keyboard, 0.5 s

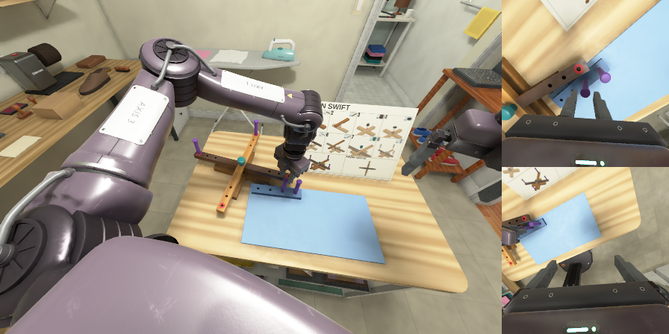R 355 266 184, 0 100 0, 88 0 -47, 110. L 127 518 376, 0 100 0, 60 0 -80, 30. Base. Head 28 51. Camera 641, 0 78 63, 100 0 0

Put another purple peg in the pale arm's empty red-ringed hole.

L> f34 w1
